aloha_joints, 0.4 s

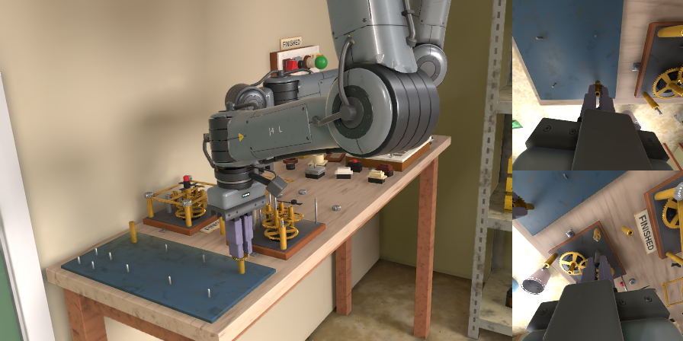R joints 2 -1 -42 87 -15 -88 -15, 328 30 78, 0 0 -100, 95 -32 0, 10. L joints -22 12 -14 106 -32 -80 38, 256 174 50, 0 0 -100, -21 -98 0, 11. Torso joints 652. Base. Camera -260 836 455, 55 -78 -30, -82 -56 -6
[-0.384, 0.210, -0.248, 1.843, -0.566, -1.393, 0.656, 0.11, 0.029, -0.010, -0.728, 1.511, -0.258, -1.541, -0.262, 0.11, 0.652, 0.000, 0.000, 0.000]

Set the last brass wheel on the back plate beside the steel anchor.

[-0.384, 0.210, -0.249, 1.843, -0.565, -1.393, 0.656, 0.00, 0.041, -0.008, -0.737, 1.451, -0.252, -1.484, -0.259, 0.27, 0.652, 0.000, 0.000, 0.000]
